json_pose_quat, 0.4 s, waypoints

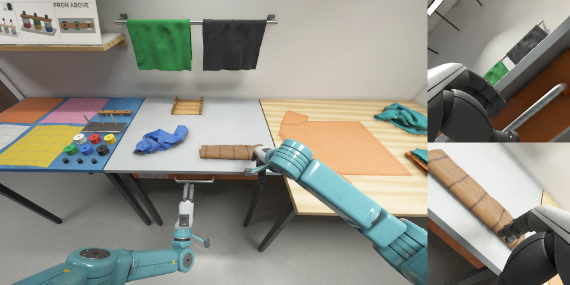R 515 -151 817, 1 0 -100, 100 -1 1, 96, tips 15 -10 124, 21 103 125, 4 104 125. L 511 92 682, 96 -1 -27, -27 0 -96, 34, tips 15 -23 124, 21 -71 125, 4 -71 125. Base. Head 0 45. Camera 180 0 1291, 71 0 -71, 0 -100 0
{"right": {"position": [0.515, -0.151, 0.817], "rotation": [0.002, 0.710, 0.704, 0.003], "gripper": 0.096, "thumb": [0.015, -0.010, 0.124], "index": [0.021, 0.103, 0.125], "middle": [0.004, 0.104, 0.125]}, "left": {"position": [0.511, 0.092, 0.682], "rotation": [0.424, -0.562, 0.567, -0.428], "gripper": 0.034, "thumb": [0.015, -0.023, 0.124], "index": [0.021, -0.071, 0.125], "middle": [0.004, -0.071, 0.125]}, "base": [0.000, 0.000, 0.000], "head": [0.001, 0.785]}

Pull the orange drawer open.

{"right": {"thumb": [0.015, -0.011, 0.124], "index": [0.021, 0.104, 0.125], "middle": [0.004, 0.105, 0.126]}, "left": {"position": [0.514, 0.092, 0.682], "gripper": 0.032, "thumb": [0.015, -0.024, 0.124], "index": [0.021, -0.072, 0.126], "middle": [0.004, -0.070, 0.125]}, "head": [0.003, 0.784]}
